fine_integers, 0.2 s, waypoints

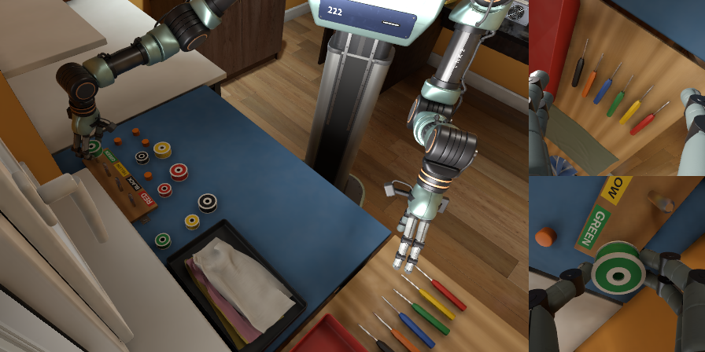R 507 -624 77, 2 -17 -98, 99 15 0, 44, tips 0 -31 145, 12 30 146, -12 30 147. L 534 235 165, 40 0 -92, -92 0 -40, 126, tips 0 75 145, 12 -74 147, -12 -74 147. Base. Camera 1006 56 837, -61 -19 -77, -36 93 5
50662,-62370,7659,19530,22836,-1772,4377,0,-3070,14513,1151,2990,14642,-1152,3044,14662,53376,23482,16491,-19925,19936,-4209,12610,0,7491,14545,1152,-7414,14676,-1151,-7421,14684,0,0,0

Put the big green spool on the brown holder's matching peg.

50689,-62286,6390,19516,22834,-1761,2880,0,-1346,14043,1151,1717,14347,-1152,1658,14365,53374,23486,16491,-19931,19937,-4223,12610,0,7516,14547,1151,-7337,14600,-1152,-7369,14666,2,11,-2
